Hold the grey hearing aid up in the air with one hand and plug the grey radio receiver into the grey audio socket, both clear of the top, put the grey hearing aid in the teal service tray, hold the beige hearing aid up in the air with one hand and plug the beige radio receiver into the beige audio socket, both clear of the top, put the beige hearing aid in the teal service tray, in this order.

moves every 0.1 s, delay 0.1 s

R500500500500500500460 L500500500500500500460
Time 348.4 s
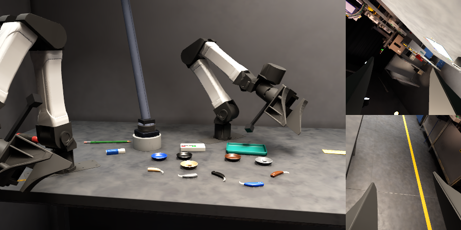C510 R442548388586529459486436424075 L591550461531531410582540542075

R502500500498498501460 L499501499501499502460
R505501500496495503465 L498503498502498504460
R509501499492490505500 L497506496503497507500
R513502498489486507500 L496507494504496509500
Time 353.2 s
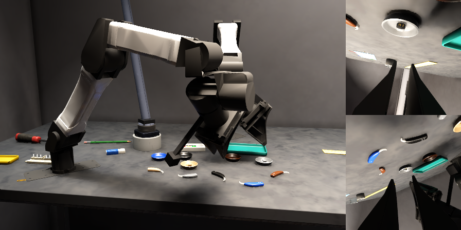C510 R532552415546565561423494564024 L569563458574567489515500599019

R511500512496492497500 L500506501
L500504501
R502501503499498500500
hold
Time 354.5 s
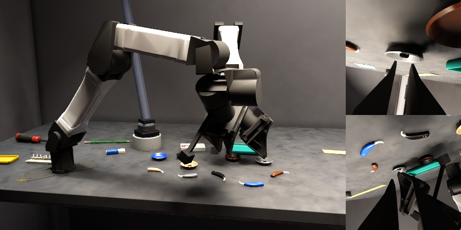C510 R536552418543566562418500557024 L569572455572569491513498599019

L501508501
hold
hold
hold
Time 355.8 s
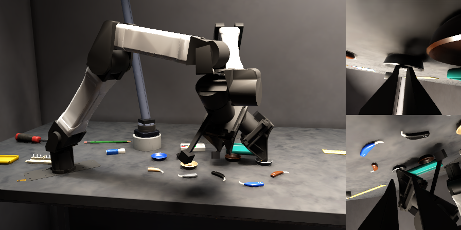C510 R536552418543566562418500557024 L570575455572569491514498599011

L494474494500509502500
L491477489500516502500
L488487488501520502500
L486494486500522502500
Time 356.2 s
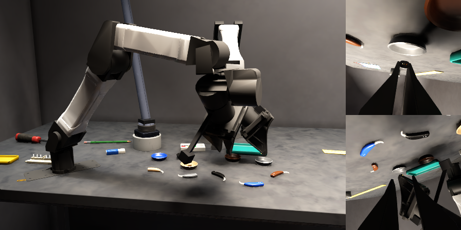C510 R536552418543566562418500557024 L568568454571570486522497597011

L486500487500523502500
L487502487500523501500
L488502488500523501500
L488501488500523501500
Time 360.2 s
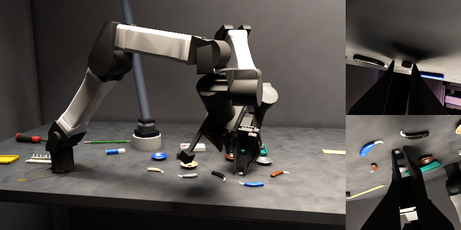C510 R536551418543566562418500557019 L545574431459565436584501446024

R506509506500499500500 L497478506502501499500
R508512510500498500500 L490465510499504499500
R510515513501497501500 L482461515496508499500
R512516513502496501500 L475466524495511499500
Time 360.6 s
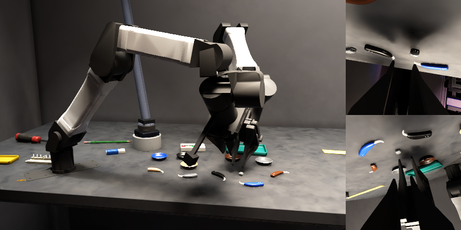C510 R538553421542566563417501555019 L543567434457566439583502444024

R515517514502496501500 L468472529496513499500
R518517516501495500500 L463476533498513499500
R517516522500495500500 L462478531500513499500
R515514528499495500500 L465479526502513500500
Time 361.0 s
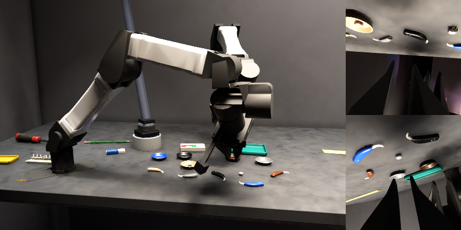C510 R543559426538565566414499551019 L532556443449564442574498433024

R511514525499496500500 L473483521503511500500
R506518517 L480486516502509500500
R502518508 L488490511
L494493506499503500500
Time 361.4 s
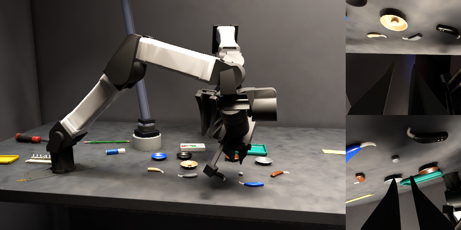C510 R546564433536565567412500547019 L523552451443566451565501424024

R500507501499500501500
R499504500
hold
R501506503501500499500
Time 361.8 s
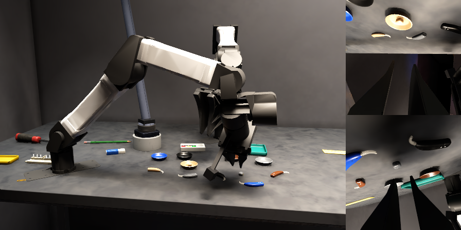C510 R546565433536566566412500547019 L523551452442566452564500424024

R505508506501500495500
R506511508502500493500
R507511509502500492500
R506511509502500493500
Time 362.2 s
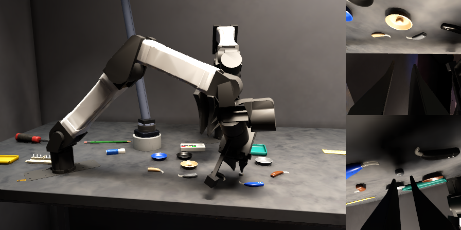C510 R548569435539563567412504548019 L523551452442566452564500424024

R504510507
R502508505
R502506504
R502506504
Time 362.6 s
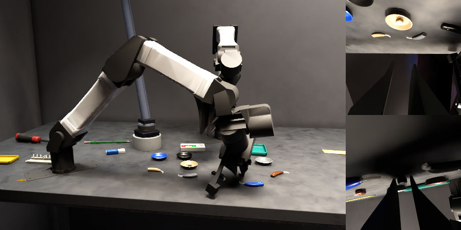C510 R549572436542560568413506548018 L523551452442566452564500424024

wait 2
R503506505498497497500
R503506506497496496500
R504506507497495494500
R505506507497495495500
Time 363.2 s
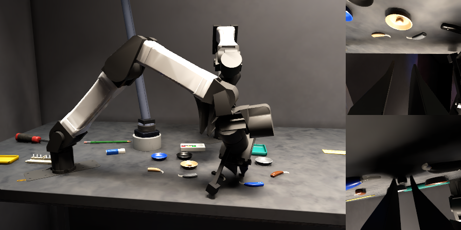C510 R549572436542560568412508548019 L523551452442566452564500424024

hold
R504506507
hold
hold
R505507509499497497500
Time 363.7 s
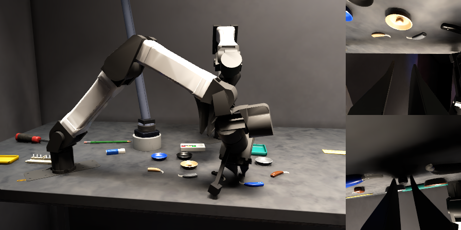C510 R550572437542560568412511546019 L523551452442566452564500424024

R506507511498496497500
hold
hold
R504507510499497498500
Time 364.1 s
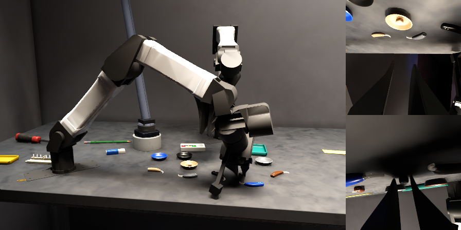C510 R550572437543560568411512545019 L523551452442566452564500424024

hold
R502508508
hold
R501505504500499500500
R500502501
R500502501500500500500
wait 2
R500502501500499500492 L498498500499501500508
R500502501
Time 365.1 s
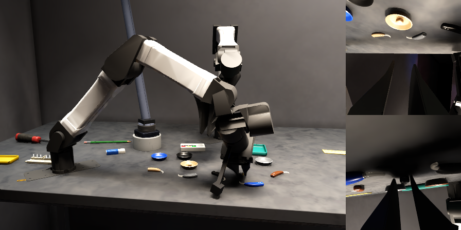C510 R551572437543560567412513545019 L523551452442566452564500424024

hold
R501502501500500500496
hold
R501502501500500500496
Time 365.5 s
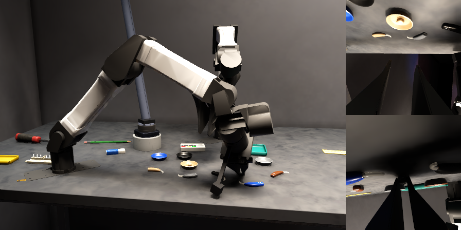C510 R550572437543560568411513545011 L522551452442566452564500423032

R500501501 L500498498
R499491501 L499500495501502496500
R499481500 L498502490504503492500
R498472494499502500500 L498504486506505486500
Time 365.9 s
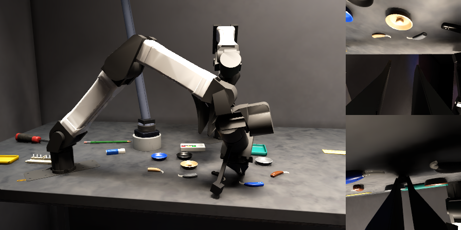C510 R550571437543560568411513545011 L522551451443567453563500423032

R497469488499504500500 L497507485507507483500
R494472480499507500500 L496508487507510481500
R492478472500510501500 L495510489506512480500
R491483468499512501500 L493509491506513480500
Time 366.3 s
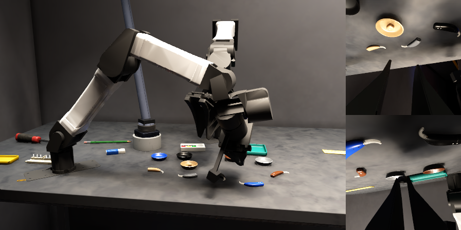C510 R548563433545561565414512549011 L521553446454581463556494417032

R489486468499512501500 L492509492506513480500
R486489470499512502500 L491508490506513481500
R486490472499511502500 L492508489506513481500
R485490473499511501500 L492508487506513481500
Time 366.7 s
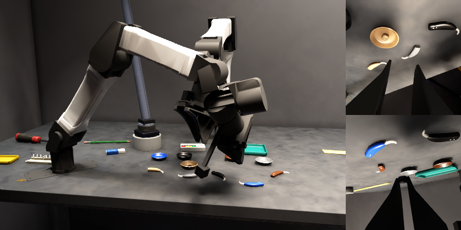C510 R545558422553562558421511560011 L518556443469592475540489409032

R485489474498511500500 L492509486506513480500
R484489475498512500500 L492509485506513480500
R483489475498513500500 L492509484507513480500
R483489476498513501500 L492509484507512481500
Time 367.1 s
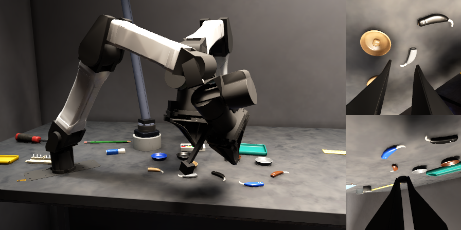C510 R539555413559564549430511570011 L516559438488598485523488403032

R484490476499513501500 L491509485507513481500
R486491479499512500500 L492508487506513481500
R488492481498510500500 L493507488506513480500
R488492483498509500500 L494507489506513480500
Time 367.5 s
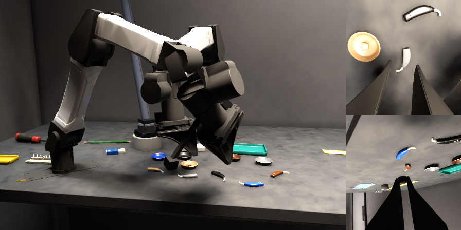C510 R534553406565565540440511579011 L513562433509599493506493400032

R489492483498509499500 L495507490505513481500
R486492482498510499500 L495510492505513483500
R482492481498512500500 L496512494504511485500
R482492481499512500500 L497516497503508489500
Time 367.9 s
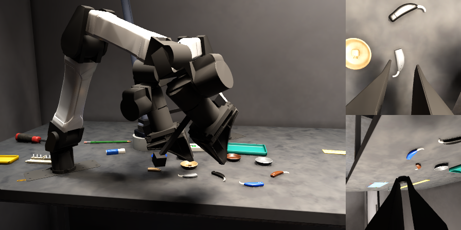C510 R530550400568566531449513585011 L512564430529596496490499400032

R484493483499510500500 L498518499
R489495488500507500500 L499513500501502497500
L500508500
hold
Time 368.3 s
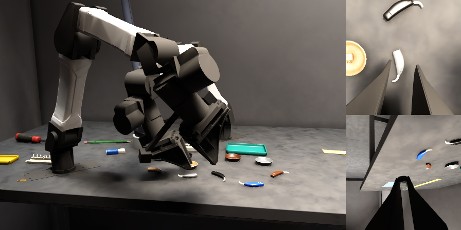C510 R525549395571567524458512590011 L511569429536593496486502401032

R500498498499501499500
hold
hold
R499499498 L499509502500498498500
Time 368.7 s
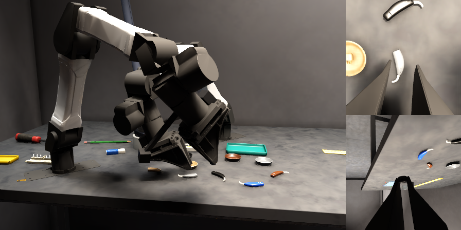C510 R525549395571566523459513590011 L511569429536593496486502401032

L498514503500496497500
L499518503500495496500
L500517501500497496500
L500513499
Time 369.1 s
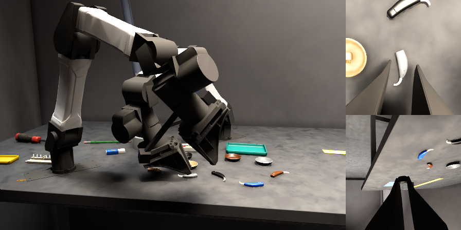C510 R525549395571566523459513590011 L511573430539592498490502401032

L499509498
L499505499499500499500
L499503499
hold
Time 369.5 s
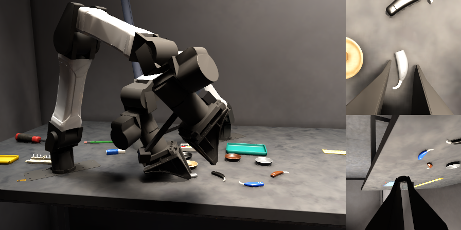C510 R525549395571566523459513590011 L511575430540592498490502400032

hold
L500502500500500499492
hold
hold
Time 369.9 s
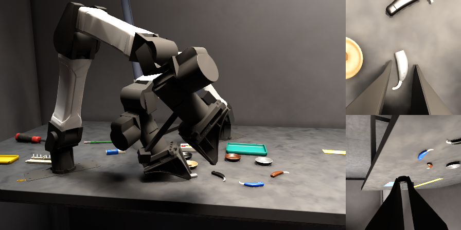C510 R525549395571566523459513590011 L511576430541591498491502400024

L499501500500500500492
hold
L498502501500500500493
hold
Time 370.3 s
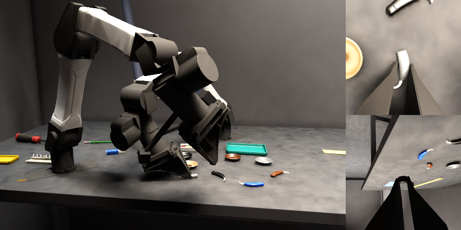C510 R525549395571566523459513590011 L511576430541591498491502400014

hold
R499499500 L500500500
R500502505500503504500 L499493500500500500495
R501507510501506508500 L498485500500499501500
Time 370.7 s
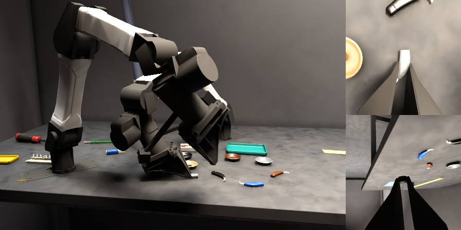C510 R525549395571566523459513590011 L511575430541591498491502400013

R500508513501510511500 L500480501499495504500
R499506512501512512500 L501479505498491508500
R496501504502512509500 L505484510499485510500
R494495496502511506500 L509490514500482511500
